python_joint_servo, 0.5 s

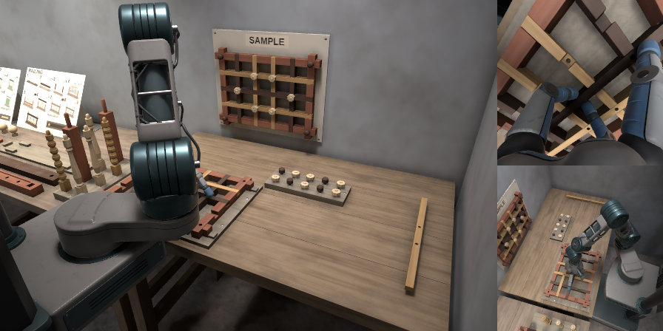R joints 56 -102 22 122 0 35 39, 381 98 836, 0 0 -100, 99 12 0, 15, tips 0 -17 157, 119 0 142, 0 17 156, -119 0 142. Torso joints 570. Base. Camera -240 -612 1410, 71 51 -48, 56 -82 -3
arm.servo_j([0.979, -1.779, 0.392, 2.136, -0.001, 0.611, 0.683])
arm.gripper.move(0.015)
arm.move_thumb(0.000, -0.017, 0.157)
arm.move_index(0.119, 0.000, 0.142)
arm.move_middle(0.000, 0.017, 0.156)
arm.move_ring(-0.119, 0.000, 0.142)
torso.move(0.570)
base.move(0.000, 0.000, 0.000)

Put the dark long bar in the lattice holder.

arm.servo_j([0.979, -1.778, 0.375, 2.136, -0.001, 0.628, 0.682])
arm.move_thumb(0.000, -0.017, 0.155)
arm.move_index(0.117, 0.000, 0.144)
arm.move_ring(-0.116, 0.000, 0.144)
